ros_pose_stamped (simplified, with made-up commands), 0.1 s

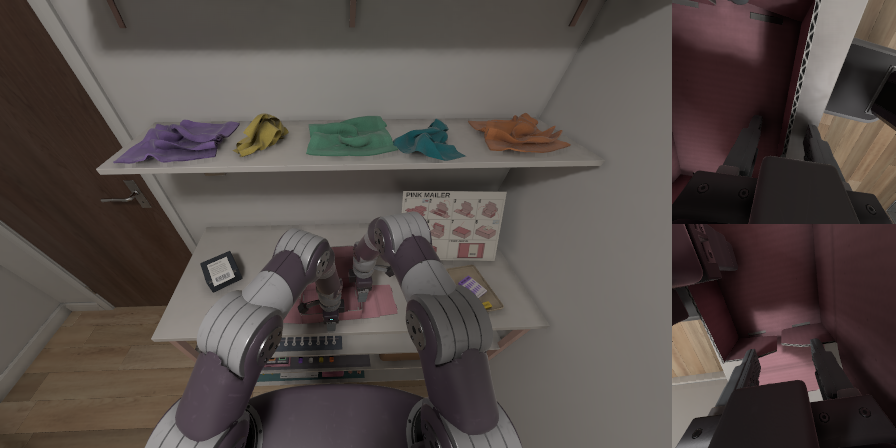R 490 -97 74, 1 0 -100, 100 6 1, 62. L 408 11 17, 0 -1 -100, -100 -6 0, 51. Base. Camera 23 -1 861, 72 -1 -70, -1 -100 0
right_pose: {position: {x: 0.4897, y: -0.0973, z: 0.0741}, orientation: {x: 0.685, y: 0.728, z: 0.003, w: 0.004}}
right_gripper: {position: 0.0620}
left_pose: {position: {x: 0.4075, y: 0.0114, z: 0.0169}, orientation: {x: 0.728, y: -0.685, z: 0.004, w: 0.000}}
left_gripper: {position: 0.0515}
base: {forward: 0.0000, left: 0.0000, turn_left: 0.000}

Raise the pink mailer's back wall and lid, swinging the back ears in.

right_pose: {position: {x: 0.4888, y: -0.0978, z: 0.0678}, orientation: {x: 0.685, y: 0.729, z: -0.004, w: 0.000}}
left_pose: {position: {x: 0.4073, y: 0.0107, z: 0.0319}, orientation: {x: 0.728, y: -0.686, z: 0.003, w: 0.001}}
base: {forward: 0.0000, left: 0.0001, turn_left: 0.000}
